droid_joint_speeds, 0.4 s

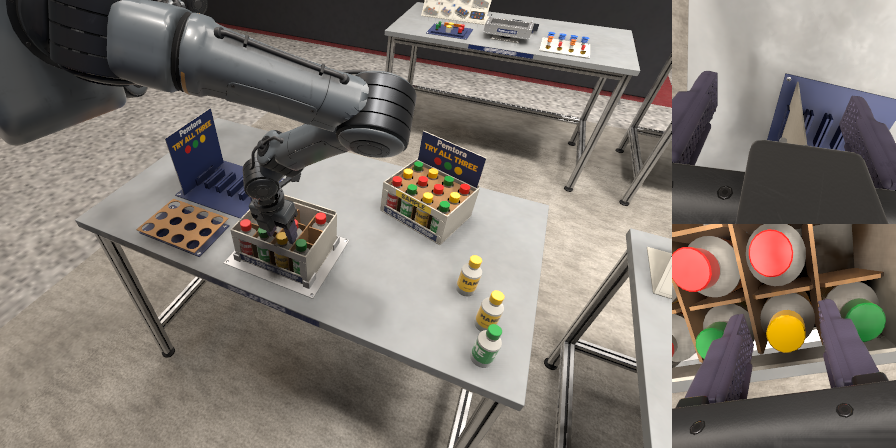R joints 67 50 -124 120 -34 -46 -54, 296 -212 127, 24 6 -97, 26 -97 0, 50. L joints 33 2 28 79 -37 -109 28, 576 392 285, 7 0 -100, 32 -95 2, 94. Torso joints 650. Base. Camera -164 -766 826, 56 46 -68, 64 -77 1

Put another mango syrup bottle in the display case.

[0.25, 0.32, 0.12, 0.21, -0.35, 0.16, 0.21, 0.47, 0.00, 0.00, 0.00, 0.00, 0.00, 0.00, 0.00, 0.00, 0.000, 0.000, 0.000, 0.000]
